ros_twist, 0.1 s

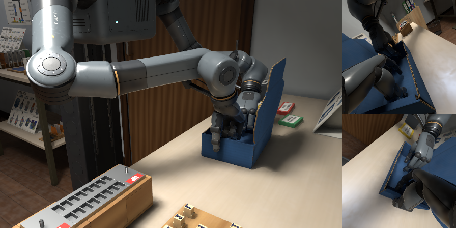R 469 -71 41, -4 -24 -97, 16 96 -25, 12, tips 16 27 124, 25 67 125, 6 44 68, -13 41 61. L 474 66 24, 4 -17 -98, -20 96 -18, 23, tips 17 -19 123, 26 -74 125, 6 -44 75, -13 -40 66. Base. Camera 718 -705 376, -51 79 -34, 84 54 -1

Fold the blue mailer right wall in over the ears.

right_twist: {linear: {x: 0.000, y: 0.000, z: 0.000}, angular: {x: 0.00, y: 0.00, z: 0.00}}
right_gripper: {position: 0.000}
right_thumb: {thumb_x: 0.013, thumb_y: 0.086, thumb_z: -0.029}
right_index: {index_x: -0.005, index_y: -0.074, index_z: -0.024}
right_middle: {middle_x: 0.000, middle_y: 0.000, middle_z: 0.000}
right_ring: {ring_x: 0.000, ring_y: 0.000, ring_z: 0.000}
left_twist: {linear: {x: 0.000, y: 0.000, z: 0.000}, angular: {x: 0.00, y: 0.00, z: 0.00}}
left_gripper: {position: 0.026}
left_thumb: {thumb_x: 0.000, thumb_y: 0.000, thumb_z: 0.000}
left_index: {index_x: 0.000, index_y: 0.000, index_z: 0.000}
left_middle: {middle_x: 0.000, middle_y: 0.000, middle_z: 0.000}
left_ring: {ring_x: 0.000, ring_y: 0.000, ring_z: 0.000}
cmd_vel: {linear: {x: 0.000, y: 0.000}, angular: {z: 0.00}}
